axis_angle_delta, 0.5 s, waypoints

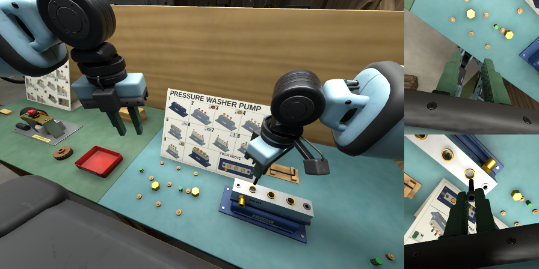R 411 -37 217, 1 1 -100, -82 58 0, 11. L 352 277 314, 0 0 -100, 42 -91 0, 28. Base. Camera 156 28 546, 69 25 -68, 34 -94 0

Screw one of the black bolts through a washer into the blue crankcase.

right position: 0.1 3.9 -1.4; rotation: -0.04 0.04 1.00 9.6; gripper: 0.0
left position: 0.0 0.0 0.0; rotation: -0.96 -0.26 -0.06 0.1
base: 0.0 0.0 0.0
